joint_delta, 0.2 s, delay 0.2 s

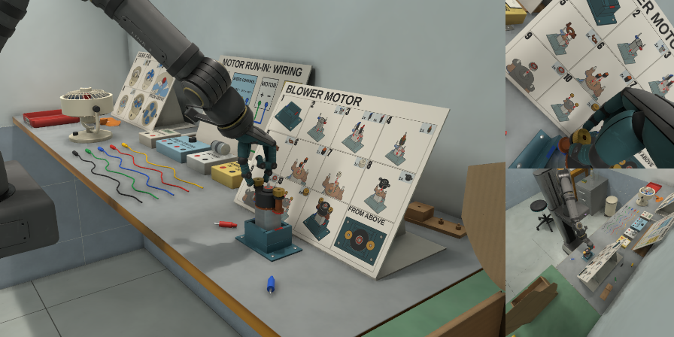R joints 23 29 -6 107 64 20 -84, 517 -180 122, 1 -1 -100, 100 -2 1, 12, tips 14 22 104, 12 55 105, 5 38 58. Torso joints 572. Base. Camera 18 -863 411, 55 78 -30, 81 -58 -1

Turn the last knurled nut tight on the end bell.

R500500500501501499499494t484505500i514496500m500500499 B500500500
